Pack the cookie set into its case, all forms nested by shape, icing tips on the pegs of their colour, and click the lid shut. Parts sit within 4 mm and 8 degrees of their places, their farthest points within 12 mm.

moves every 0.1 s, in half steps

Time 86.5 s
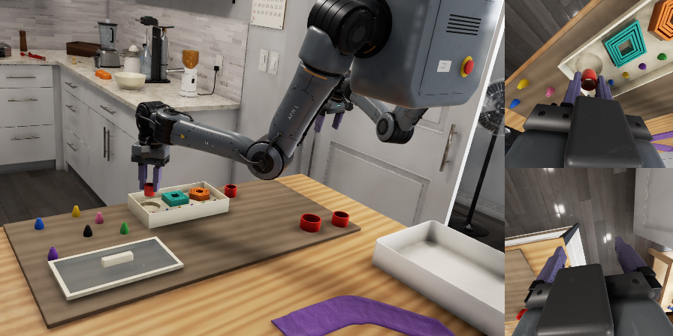C519 R588604688492598519580495560094e624575597 L440627547500600500599500485029e518579505

L502512501
L502508501
hold
L500500500
hold
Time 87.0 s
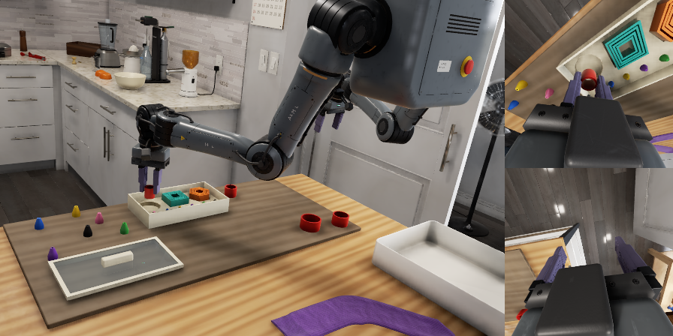C519 R588604688492598519580495560094e624575597 L440628547500600500599500485029e518579504

hold
L500506500
L499514502
L498520499
L498526499
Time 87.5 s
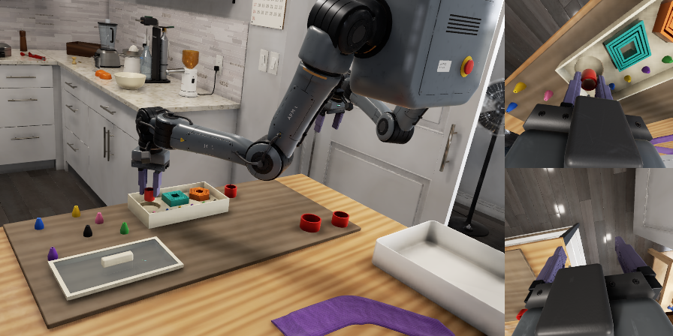C519 R588604688492598519580495560094e624575597 L440631547500600500599500485029e518579503

L500530500
L500532500
L500526500
L500518500
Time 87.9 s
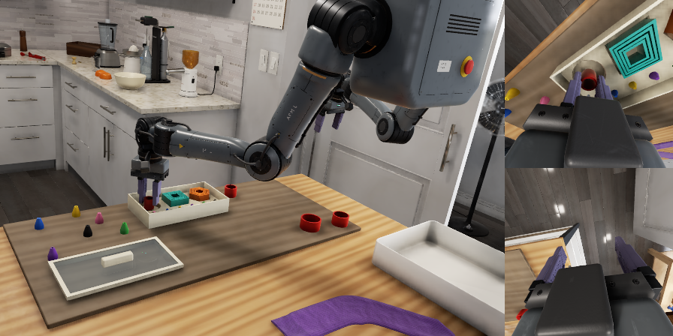C519 R588604688492598519580495560094e624575597 L440637547500600500599500485029e517579502

L500510500
hold
hold
L500500500500500500524
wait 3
